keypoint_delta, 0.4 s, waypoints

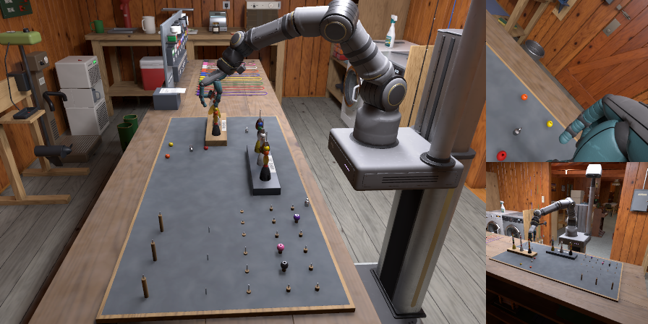R -107 367 1114, -1 100 -3, -100 -1 -9, 13, tips 13 21 105, 13 57 106, 5 37 63. Base. Camera 535, 0 46 89, 100 0 0

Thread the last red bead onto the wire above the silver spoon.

R479616469499499509509500506t500500500i500500500m500500500 B500500500
